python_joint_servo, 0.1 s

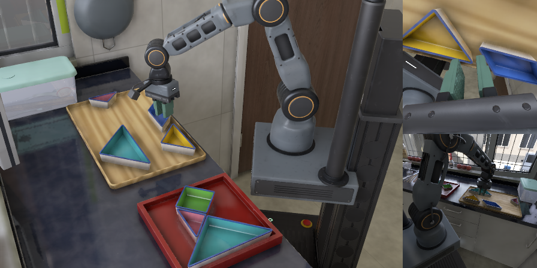R joints -9 15 106 4 63 -53, 464 77 97, -8 6 -100, 87 -49 -9, 21. Torso joints 390. Base. Camera 199 1226 827, 11 -81 -57, -99 -13 1
arm.servo_j([-0.158, 0.263, 1.849, 0.076, 1.097, -0.933])
arm.gripper.move(0.021)
torso.move(0.390)
base.move(0.000, 0.000, 0.000)

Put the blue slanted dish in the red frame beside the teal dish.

arm.servo_j([-0.054, 0.343, 1.746, 0.035, 1.131, -1.165])
